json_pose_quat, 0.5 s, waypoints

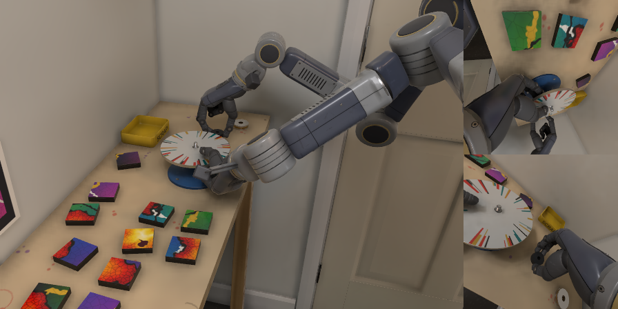R 529 -260 42, 0 0 -100, 100 8 0, 23, tips 15 25 124, 24 63 125, 6 62 125, -10 43 56, -22 41 51. L 514 -97 65, 66 -75 0, 0 0 100, 11, tips 15 -33 124, 24 -59 126, 6 -59 126, -10 -40 66, -21 -39 59. Camera 313 641 529, 16 -84 -51, -98 -21 4
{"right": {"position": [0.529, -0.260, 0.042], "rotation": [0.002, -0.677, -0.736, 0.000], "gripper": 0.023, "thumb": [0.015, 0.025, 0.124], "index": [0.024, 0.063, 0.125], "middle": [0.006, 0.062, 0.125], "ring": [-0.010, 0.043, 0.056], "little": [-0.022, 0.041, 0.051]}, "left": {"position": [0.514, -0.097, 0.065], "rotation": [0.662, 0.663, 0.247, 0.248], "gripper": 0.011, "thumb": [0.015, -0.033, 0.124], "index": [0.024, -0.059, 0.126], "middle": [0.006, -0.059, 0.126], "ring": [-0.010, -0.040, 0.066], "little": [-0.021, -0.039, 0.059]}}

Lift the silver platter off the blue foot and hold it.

{"right": {"position": [0.529, -0.259, 0.018], "rotation": [0.001, -0.678, -0.735, 0.001], "gripper": 0.025, "thumb": [0.015, 0.023, 0.124], "index": [0.024, 0.065, 0.125], "middle": [0.006, 0.064, 0.125], "little": [-0.021, 0.041, 0.051]}, "left": {"position": [0.514, -0.096, 0.065], "gripper": 0.000, "thumb": [0.016, -0.042, 0.123], "index": [0.023, -0.052, 0.124], "middle": [0.006, -0.052, 0.124], "ring": [-0.010, -0.040, 0.065]}}
